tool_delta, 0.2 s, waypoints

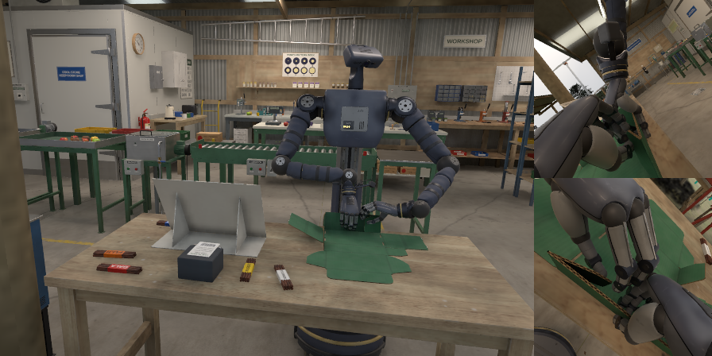R 384 590 1618, 2 99 17, -7 17 -98, 0, tips 17 41 122, 22 55 124, 5 55 123, -12 52 120, -28 56 109. L 440 546 1592, -63 75 22, 71 66 -25, 19, tips 15 -33 123, 21 -65 125, 4 -70 125, -12 -67 122, -28 -69 109. Base. Camera 611, 0 23 97, 100 -2 0

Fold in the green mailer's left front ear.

R497496513502499500500t501520491i499488496m500498500r500499500l500500500 L499501499500500500491t501493498i500504499m500503500r500500500l500500500 B499500500
